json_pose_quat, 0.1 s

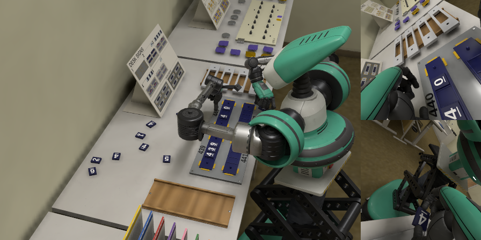R 327 -226 826, -3 14 -99, -97 25 6, 21, tips 16 22 107, 17 70 108, 6 45 63, -10 43 56, -22 42 51. L 513 -120 825, 1 1 -100, -49 87 0, 25, tips 16 -19 106, 16 -74 107, 6 -44 74, -10 -40 66, -22 -39 59. Base. Camera -366 1271 2023, 49 -62 -62, -79 -62 0
{"right": {"position": [0.327, -0.226, 0.826], "rotation": [0.032, -0.609, 0.790, 0.063], "gripper": 0.021, "thumb": [0.016, 0.022, 0.107], "index": [0.017, 0.070, 0.108], "middle": [0.006, 0.045, 0.063], "ring": [-0.010, 0.043, 0.056], "little": [-0.022, 0.042, 0.051]}, "left": {"position": [0.513, -0.120, 0.825], "rotation": [0.005, -0.254, 0.967, 0.002], "gripper": 0.025, "thumb": [0.016, -0.019, 0.106], "index": [0.016, -0.074, 0.107], "middle": [0.006, -0.044, 0.074], "ring": [-0.010, -0.040, 0.066], "little": [-0.022, -0.039, 0.059]}, "base": [0.000, 0.000, 0.000]}

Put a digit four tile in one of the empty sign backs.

{"right": {"position": [0.327, -0.227, 0.826], "rotation": [0.031, -0.609, 0.790, 0.064], "gripper": 0.006, "thumb": [0.016, 0.030, 0.104], "index": [0.018, 0.061, 0.105]}, "left": {"position": [0.513, -0.121, 0.825], "rotation": [0.004, -0.254, 0.967, 0.003], "gripper": 0.024}, "base": [0.004, -0.026, 0.104]}
